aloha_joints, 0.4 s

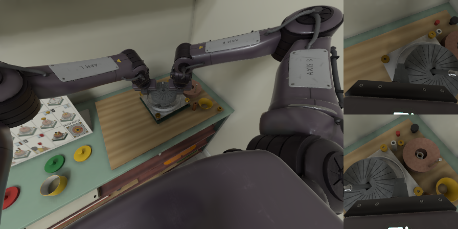R joints 117 48 -126 110 -66 -18 -8, 555 -281 975, 45 -20 -87, -41 -91 0, 0. L joints 105 -6 -116 67 -51 1 -37, 626 -125 976, 45 -20 -87, -42 -91 -1, 0. Torso joints 738. Base. Head -25 54. Camera 125 -35 1438, 52 -25 -82, -43 -90 0
[1.836, -0.105, -2.031, 1.171, -0.889, 0.011, -0.638, 0.00, 2.048, 0.846, -2.200, 1.921, -1.153, -0.313, -0.137, 0.00, 0.738, 0.000, 0.000, 0.000, -0.441, 0.951]

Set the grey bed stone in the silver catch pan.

[1.816, -0.107, -2.024, 1.181, -0.858, -0.004, -0.634, 0.00, 2.009, 0.849, -2.177, 1.920, -1.121, -0.345, -0.150, 0.01, 0.737, 0.000, 0.000, 0.000, -0.441, 0.951]
